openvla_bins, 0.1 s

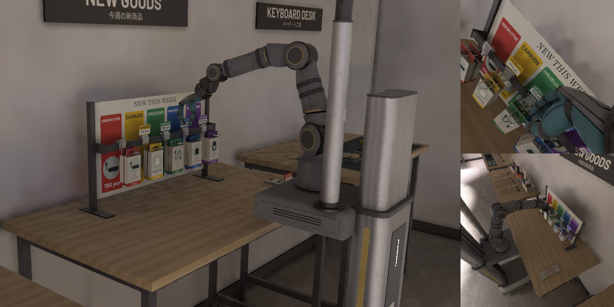R -157 -112 1953, -9 97 21, -86 -18 47, 16, tips 12 25 104, 18 53 105, 4 54 105. Base. Camera 622, 3 -97 -22

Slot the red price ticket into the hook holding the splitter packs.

147 134 137 126 129 129 49 128 128 128 128 128 128 128 128 128 128 128 128
